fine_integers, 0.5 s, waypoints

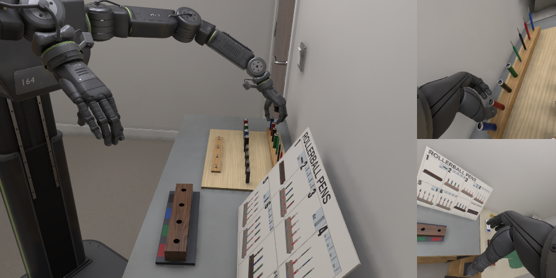R 510 -147 349, 0 0 -100, 100 0 0, 81, tips 13 -10 103, 18 89 104, 3 90 105, -11 90 102, -24 88 86. L 512 604 98, -1 0 -100, -100 -3 1, 24, tips 13 -21 104, 20 -58 105, 5 -58 105, -8 -33 55, -18 -32 50. Base. Camera 977 -480 616, -51 73 -46, 81 58 2
50952,-14658,34899,-22231,-22187,30,8060,1253,-1035,10329,1775,8899,10427,330,8962,10528,-1055,8990,10218,-2367,8784,8576,51185,60390,9809,22465,-21863,-9,2410,1268,-2104,10411,1978,-5793,10508,522,-5756,10484,-832,-3345,5501,-1757,-3248,4982,0,0,0

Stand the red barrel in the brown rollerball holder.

50965,-14669,34889,-22234,-22178,12,8060,1252,-1034,10329,1776,8898,10428,330,8961,10529,-1056,8989,10218,-2367,8783,8577,51243,60394,7368,22512,-21901,26,2435,1279,-2081,10416,1977,-5810,10512,520,-5771,10489,-832,-3389,5538,-1817,-3240,4949,7,-3,-3
